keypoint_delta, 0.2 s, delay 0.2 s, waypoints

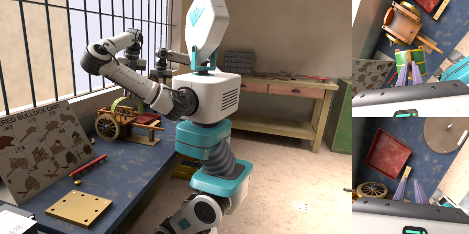R -80 346 1464, 0 100 0, 100 0 -8, 26. L -212 257 1128, -12 99 4, 93 10 35, 12. Base. Camera 1334, 1 31 95, 100 -4 0

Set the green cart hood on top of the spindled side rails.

R500501500499500500499500499 L486493542475497506503499505 B500500500
